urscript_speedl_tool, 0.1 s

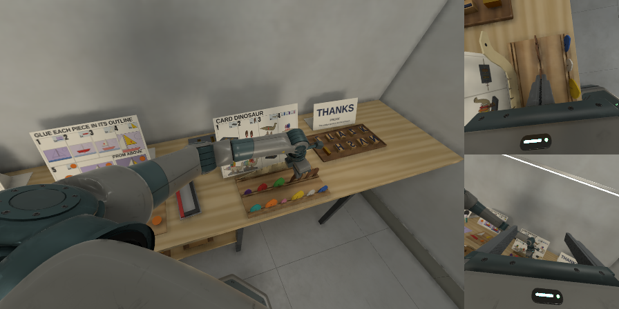R 475 130 60, -53 7 84, 82 -21 54, 128. L 300 703 475, 30 95 9, 28 0 -96, 3. Base. Head 27 49. Camera 776, 0 76 65, 100 0 0

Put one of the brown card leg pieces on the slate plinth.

speedl(in_tool([0.000, 0.000, 0.000, 0.00, 0.00, 0.00]), a=5) # right
rq_move(0) # right
speedl(in_tool([0.028, -0.009, -0.138, 0.00, 0.00, 0.00]), a=5) # left
rq_move(255) # left
set_base([0.000, 0.000, 0.00])
set_head([0.00, 0.00])
